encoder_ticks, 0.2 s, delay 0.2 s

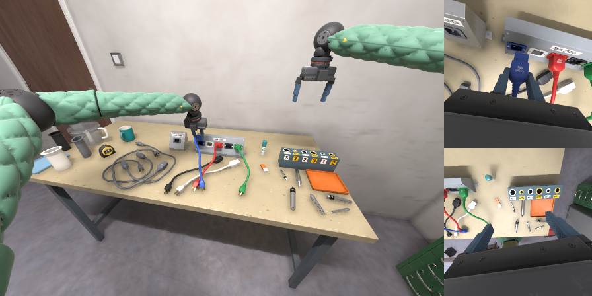R joints 123 52 -107 92 -70 98 -141, 800 -363 372, 0 0 -100, 0 -100 0, 110. L joints 104 37 -106 94 -89 73 -133, 885 141 138, 22 -4 -98, -18 -98 0, 34. Torso joints 563. Camera 153 0 542, 84 1 -55, 1 -100 0
3444,2634,834,3094,1250,3167,443,110,3228,2464,848,3117,1032,2879,533,34,563

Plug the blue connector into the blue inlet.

3444,2635,833,3094,1250,3167,443,110,3206,2475,840,3121,1012,2861,531,0,563
